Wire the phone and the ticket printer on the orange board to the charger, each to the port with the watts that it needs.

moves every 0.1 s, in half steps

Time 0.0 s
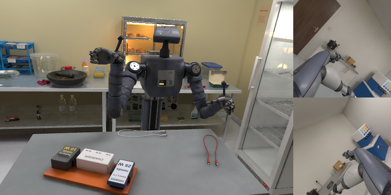C521 R462541469539501408411474463096t515488623i521606624m504606625r487607622l472604602e463629522 L597597489415500447448524582096t515512623i521394624m504394625r487393622l472396602e619657595

hold
R500494500 L500494500
R500482500e500482500 L500482500e500482500
R500466500e500466503 L500466500e499464501
R500454503e500454500 L500454503e500456500
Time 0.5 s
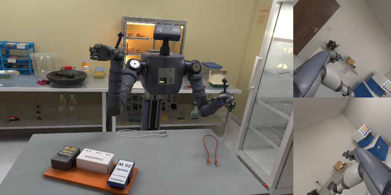C521 R462536468539501408411474463096t515488623i521606624m504606625r487607622l472604602e463624521 L597591489415500447448524582096t515512623i521394624m504394625r487393622l472396602e619653594

R500446503e498448493 L500448503e503456494
R500450500e500450494 L500450500e503458494
R500460500e500460500 L499460499e500460500
R500464500e500464503 L500462500e499460501
R500464500e502466504 L500464500e499460504
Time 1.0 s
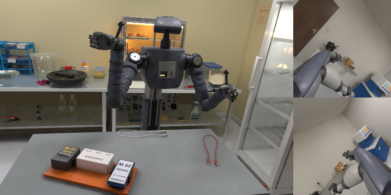C521 R462523468539501408411474463096t515488623i521606624m504606625r487607622l472604602e463612521 L597579489415500447448524582096t515512623i521394624m504394625r487393622l472396602e619642594

R499474501e503476508 L500474500e499466507
Re502492507
hold
R501500499
hold
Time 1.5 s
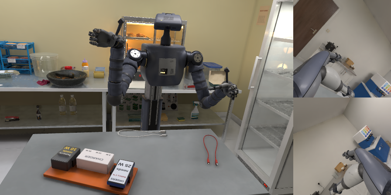C521 R462521468539501408411474463096t515488623i521606624m504606625r487607622l472604602e463609522 L597577489415500447448523582096t515512623i521394624m504394625r487393622l472396602e619637595

hold
B498500499
B488500494
B473500485
B459501478
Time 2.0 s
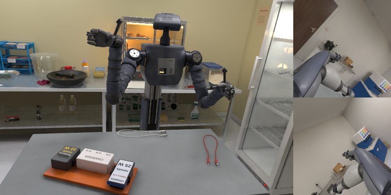C521 R457522476536501407410474465096t515488623i521606624m504606625r487607622l472604602e459609528 L592578493414501449451523584096t515512623i521394624m504394625r487393622l472396602e617637598

B451501473
R492494517 L493492513 B450501473
B455501476
B467501483
R508504486 L507506490 B483500492
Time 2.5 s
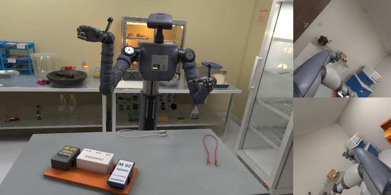C521 R437521509528500404407474473096t515488623i521606624m504606625r487607622l472604602e445609559 L573576514410500457458524588096t515512623i521394624m504394625r487393622l472396602e608637614

B496500495
B501500488
B501500474
L494498503 B500500461
R490498510 B500500451
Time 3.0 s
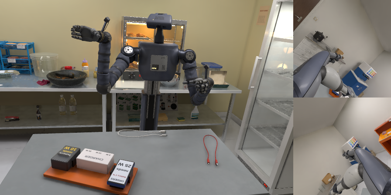C521 R426521516519501402405474482096t515488623i521606624m504606625r487607622l472604602e439609566 L561577509406500465466523591096t515512623i521394624m504394625r487393622l472396602e605637609

L494498503 B500500442
B500500434
B500500429
R499500501 B500500426
L497498503 B500500424
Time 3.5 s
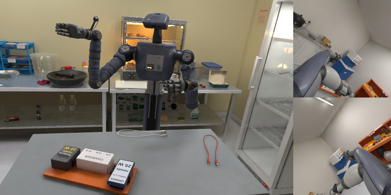C521 R393521547493501400404474507096t515488623i521606624m504606625r487607622l472604602e420609591 L523577504400500491491523597096t515512623i521394624m504394625r487393622l472396602e592637590

B500500425
B500500428
B500500432
B500500438
B500500447
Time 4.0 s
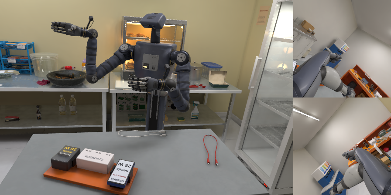C521 R371521585467501406409474531096t515488623i521606624m504606625r487607622l472604602e408609621 L485577510401500517516524596096t515512623i521394624m504394625r487393622l472396602e573637575

L503498500 B500500457
R503498497 B500500468
L504500498 B500500480
R504500496 B501500493
R504500496 L504500498 B509500506
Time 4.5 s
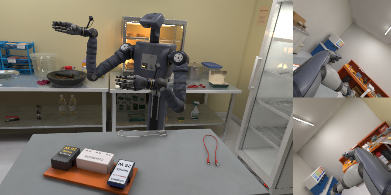C521 R366521598459501409412474539096t515488623i521606624m504606625r487607622l472604602e405609634 L473577514403500525524524594096t515512623i521394624m504394625r487393622l472396602e565637570

B523501519
B538501530
R494506480 L498508485 B548502537
B553502541
B551502539
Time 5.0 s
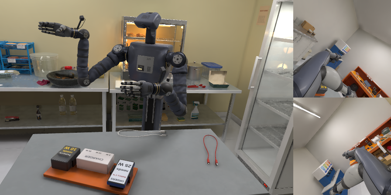C521 R364522555472501404407474527096t515488623i521606624m504606625r487607622l472604602e399609601 L481577486401501512512523597096t515512623i521394624m504394625r487393622l472396602e565637556

B543502532
L503496508 B530501523
B515500509
R499496516 L498494511
R499496516
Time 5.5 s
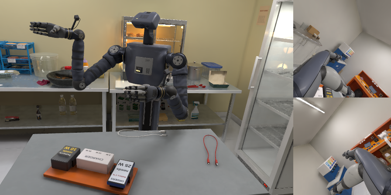C521 R364521537477501403406474522096t515488623i521606624m504606625r487607622l472604602e396609580 L485577475400500507507523597096t515512623i521394624m504394625r487393622l472396602e565637547

hold
hold
L501504493
hold
hold
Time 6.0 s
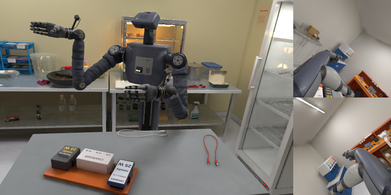C521 R365521537477501403406474522096t515488623i521606624m504606625r487607622l472604602e396609580 L485577475400500507507523597096t515512623i521394624m504394625r487393622l472396602e565637547

hold
hold
hold
Ri499500500m500496500
Ri497500500m500476497r500484501l500495502
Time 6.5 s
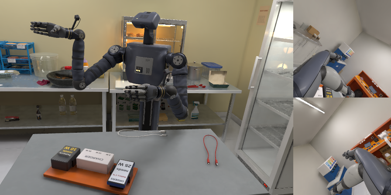C521 R365521537477501403406474522096t515488623i520606624m504603625r487606622l472604602e397609580 L485577475400500507507523597096t515512623i521394624m504394625r487393622l472396602e565637547

Ri496500500m501450480r500456492l502471507
Ri496500500m502447456r502439465l506443491
Ri497500500m502468458r503455448l507443463
Rm501490476l504470455
Rm500498493l500494469
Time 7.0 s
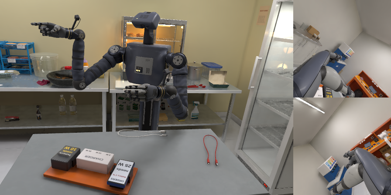C521 R365521537477501403406474522071t515488623i515604624m506544579r490539571l478538567e397609580 L485577475400500507507523597096t515512623i521394624m504394625r487393622l472396602e565637547

Rm500499495l500502489
R500498500t500502501i500498501r500501496l501501496 Lt500498501i500502501m500502500r500503500l500502501
R512484487t500510501i500489501 L501502496493502493500t500490501i500510501m500511500r500511500l500508504
R527466468t500512501i500488501 L505504488484506482500t500489501i500511501m500512500r500512500l500508504
R550456443501498501500t500513501i500488500 L510508477473512470500t500487500i500512500m500512500r500512500
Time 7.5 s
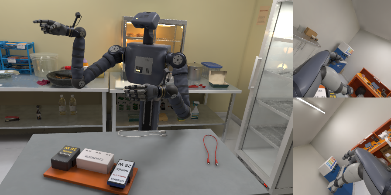C521 R368516533477501403406474522055t515497624i515592626m506544574r490540567l479539560e396605576 L486578474401511509512531594081t515501624i521405626m504405625r488405622l472403606e569635544

R569458422506494503500i500489500 L513512468463514460500t500488500i500511500m500512500r500512500l501506503
R582470409510486507500i500488500 L517514461457516455500t500488500i500511500m500512500r500512500l501513503
R586488408516480509500t500503498i500489500e521472460 L517516458456518451500t500486500i500511500m500512500r500512500l500518502
R586510413519476512500t500508499i500495500e519486474 L517516456456518451500t500488500i500511500m500512500r500512500
R588524420520472513500t500510500i500497500e522498479 L515518454454516452500t500490500i500512500m500512500r500512500l500511500
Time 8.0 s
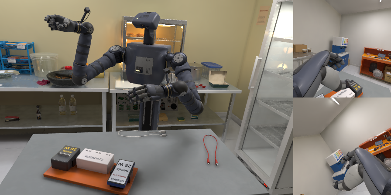C521 R392513509493513401407464502036t515509624i515577626m506544574r490540567l479539560e402595564 L491584462418556511545553572042t515482624i521424626m504425625r488425622l472423609e581619527

R591538426522468512500t500502500i500498500e526508483 L515520451454516452500t500491500i500512500m500512500r500511500l500505500
R592548430522468512500t500511499i501485497m500500498r500500498l500500499e525514488 L517522450453518451500t500492500i500506500m500505500r500505500l500505500
R595558438522468512500t500504500i500499500m501500500r500500499l500499500e525520493 L518526451453518451500t500497500i500504500m500504500r500504500l500505500
R596564447522468512500t500504500m500500501e527524495 L517528453454516452500m500501500r500502500
R595566454522468512500i499507501m500500501r500500501e525524496 L515528457456516451500t500496499i500505499m500503499
